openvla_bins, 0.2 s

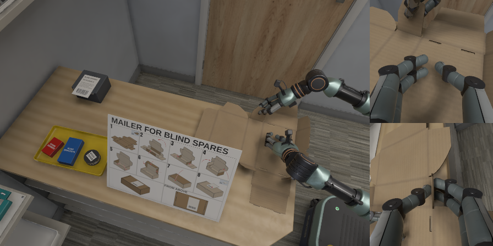R 323 -49 1052, -72 47 51, 24 -52 82, 0, tips 0 -6 144, 12 10 145, -12 9 146. L 363 58 1011, -3 -36 93, 100 3 4, 10, tips 0 14 145, 12 -13 146, -12 -12 146. Base. Camera 905, 1 -53 -84

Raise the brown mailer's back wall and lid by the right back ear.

135 129 124 142 122 116 0 128 128 128 128 128 128 128 128 128 128 128 128 128 128 128 46 128 128 128 128 128 128 128 128 128 128 128 128
